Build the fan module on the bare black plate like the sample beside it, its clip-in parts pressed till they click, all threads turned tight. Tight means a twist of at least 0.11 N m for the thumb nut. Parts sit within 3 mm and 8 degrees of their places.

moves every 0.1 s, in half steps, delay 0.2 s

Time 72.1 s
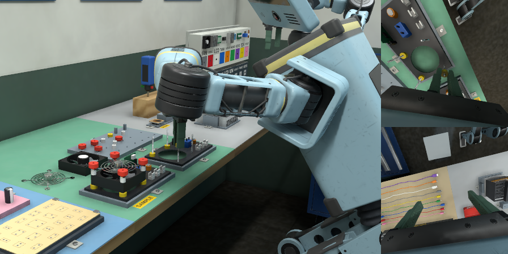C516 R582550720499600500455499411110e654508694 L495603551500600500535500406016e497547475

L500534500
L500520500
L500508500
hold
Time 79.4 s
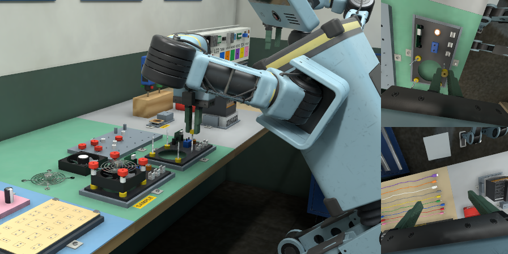C516 R582550720499600500455499411110e654508694 L505597570501600500589499454016e489535495

hold
hold
hold
L500512500
L500528500
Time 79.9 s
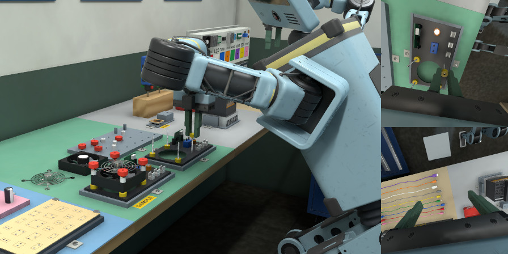C516 R582550720499600500455499411110e654508694 L505599570501600500589499454016e489536495

L500542500
L500546500
L500542500e495514505
L500534500
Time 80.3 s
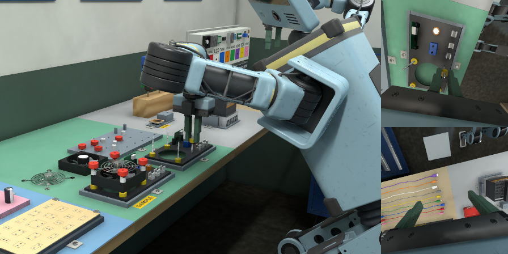C516 R582550720499600500455499411110e654508694 L505605570501600500589499454016e487540496

L500520500
L500508500
hold
hold
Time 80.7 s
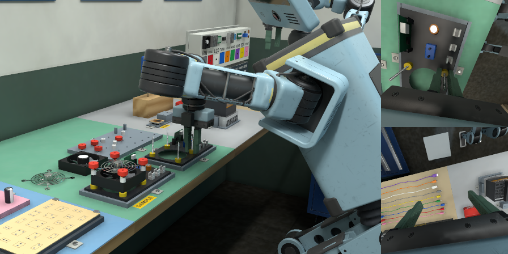C516 R582550720499600500455499411110e654508694 L505611570501600500589499454016e487541497

L500502500500500500510
hold
hold
hold
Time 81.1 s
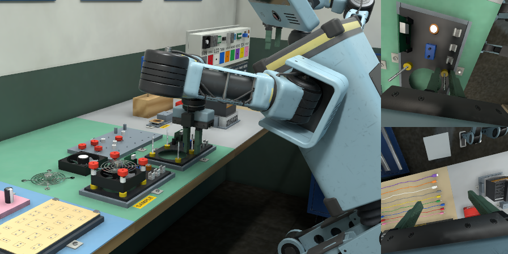C516 R582550720499600500455499411110e654508694 L505612570501600500589499454026e487541497

L500488500
L500470500
L500450500
L500432500
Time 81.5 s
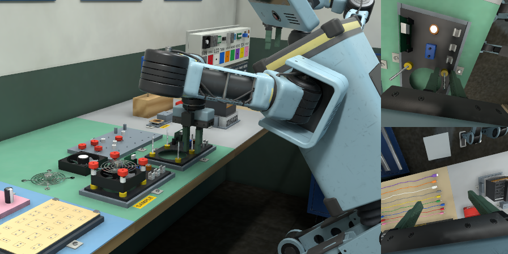C516 R582550720499600500455499411110e654508694 L505609570501600500589499454026e487540496

L486432497e514468487
L466446489
L434466477500500500540
L404484465500500500540
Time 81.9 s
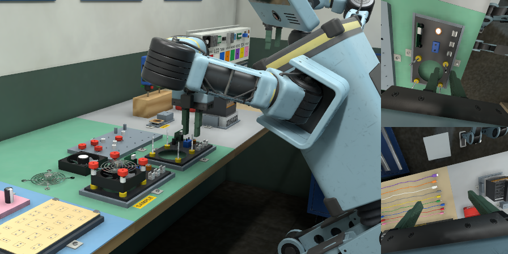C516 R582550720499600500455499411110e654508694 L501595569501600500589499454026e490535493

L385496458500498500540
L379502457500498500540
L377506456500500500540e506510485
L375510456500500502531
